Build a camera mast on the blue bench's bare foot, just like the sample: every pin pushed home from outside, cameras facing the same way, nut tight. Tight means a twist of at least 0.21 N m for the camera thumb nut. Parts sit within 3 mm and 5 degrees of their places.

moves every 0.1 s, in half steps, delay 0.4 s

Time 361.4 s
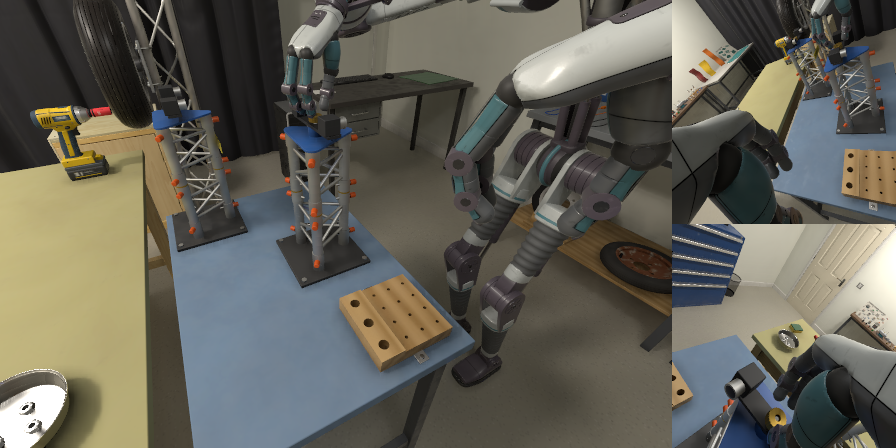C537 R489546414497600498441496420030t521531654i534582655m509582655e515513550 L539538306499600501590501457048t521476653i534408655m510407655e670505275

R498500500500424498500
R498500498500422498500
R498502498501414496500
R498502498500404498500e460510409
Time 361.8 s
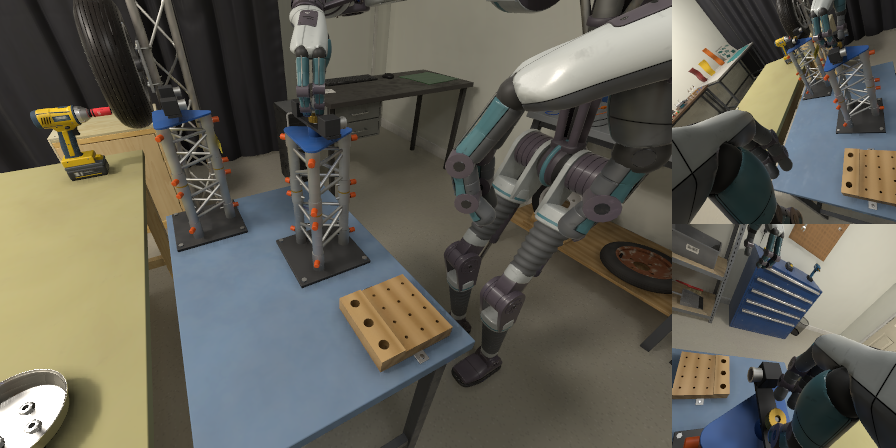C537 R489546414499600495493495400028t521533654i534582654m509583655e514501553 L539538306500600501590501457048t521476653i534408655m510407655e670506275

R500502498502398498500
R500500498504398499500
R500500498504410499500e468492398
R500500498504430501500
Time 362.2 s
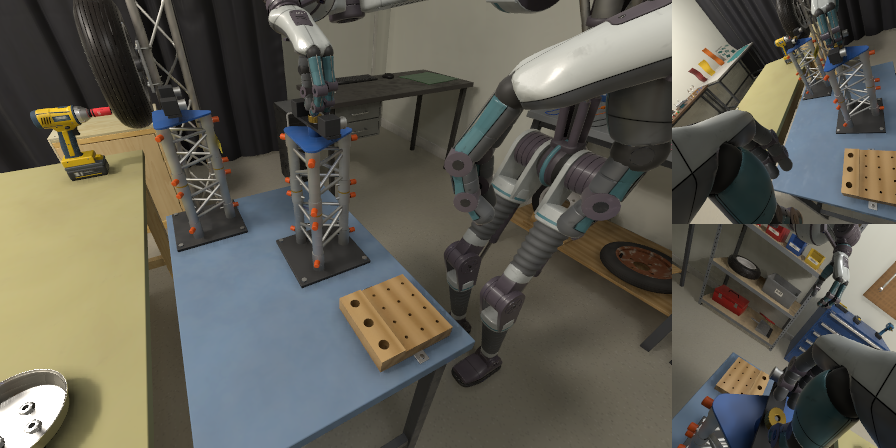C537 R489545415503600495559494419028t521533654i534582654m509583655e506505536 L539538306500600500590501457048t521476653i534408655m510407655e670505275

R500498498504456501500
hold
hold
R500502502
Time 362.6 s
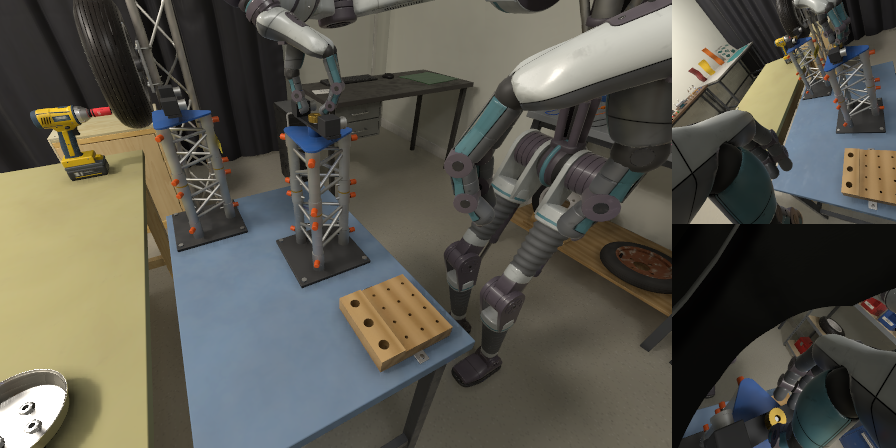C537 R489545415505600497595494470028t521533654i534582654m509583655e501505520 L538538306500600501590500457048t521476653i534408655m510407655e670506275

hold
hold
R502512498t500504500i500498500m500497500
R502522498t500507500i500495500m500494500
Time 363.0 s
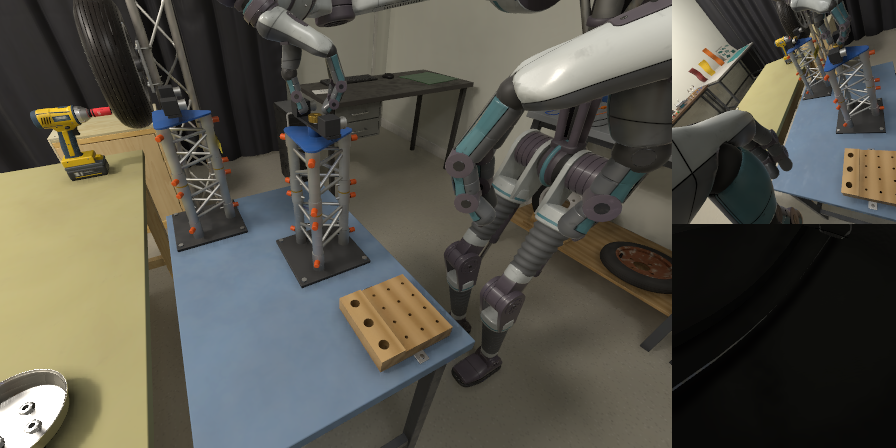C537 R489545414505600500599495489028t521533654i534582654m509583655e499505514 L539538306500600501590501457048t521476653i534408655m510407655e670505275

R500520498
Rt501502499i500495500m500494500
R502504500500504500500t501501499i500495500m500494500
R502502500500508500500i499500500m500494500
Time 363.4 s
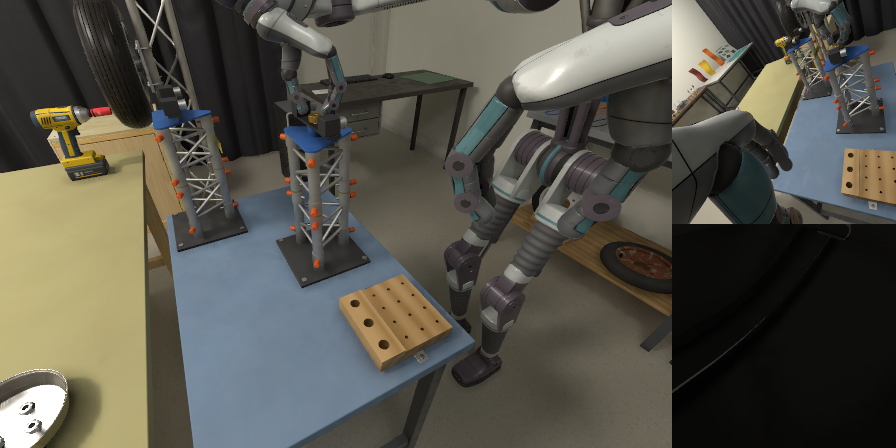C537 R489546414505600500599495489027t521534654i534582654m509582655e499505514 L539538306500600501590501457048t521476653i534408655m510407655e670505275

R502500500498510500500t501507499i499499500m500499499
R500502500498514500500t502512498i499498499m500499498
R500502500500530500500t502517496i499495498m499497497e507498530
R500500500500548500500
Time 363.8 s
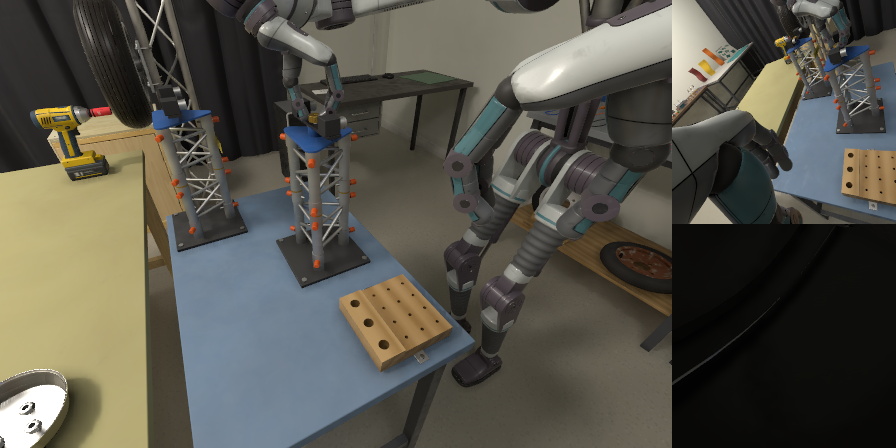C537 R489549414505600500599495487020t521535654i534577655m509575655e499506514 L538538306500600501590501457048t521476653i534408655m510407655e670505275

R502500502500572500500i499494498m499495498
R502500502498590500500t502513497e531502598
R502500502498598500500
R502500502496598499500e540488602
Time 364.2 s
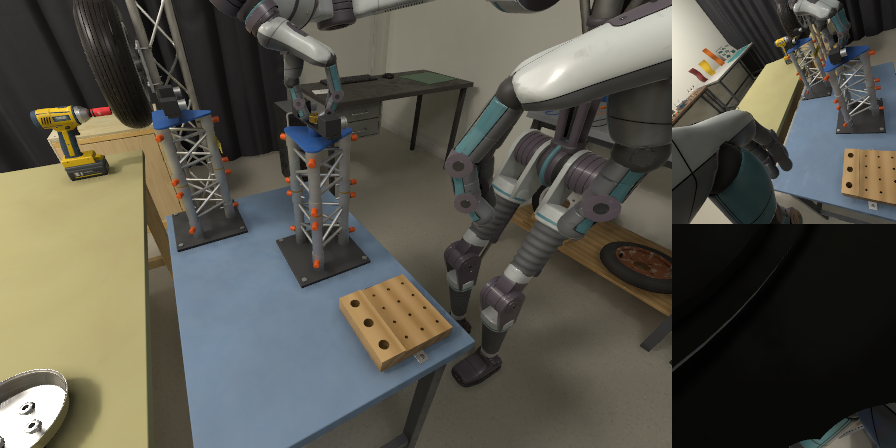C537 R489549414505600499595495469018t520537653i534577655m509575654e501507521 L538538306500600501590501457048t521476653i534408655m510407655e670505275

R504500501496590499500
R504500499496582501500
R502500498496576501500
R502500498496572501500
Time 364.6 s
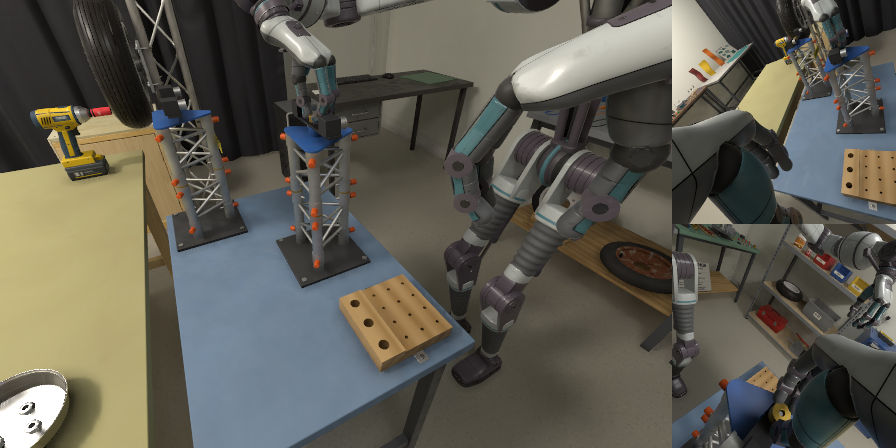C537 R489549414504600498563496422017t520538653i534577654m508575654e506506536 L539538306500600501590501457048t521476653i534408655m510407655e670505275

R502500498498572502500e519520523
R503500496498574500500e517558505
R500500498498576502500e511562492
R500500498500580502500
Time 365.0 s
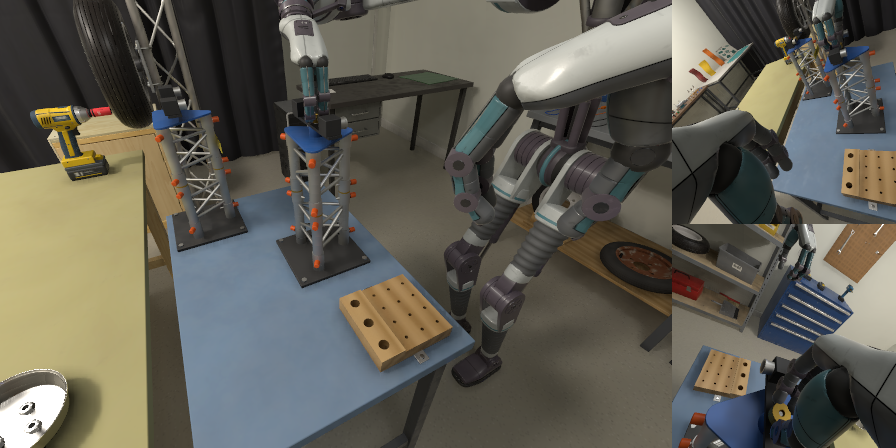C537 R489549414501600496505496400017t520537653i534577654m508575654e513503550 L539538306500600501590501457048t521476653i534408655m510407655e670505275

R503500496500586502500
R501500496500588502500
R501500496502576502500
R501500496502560502500e474516435
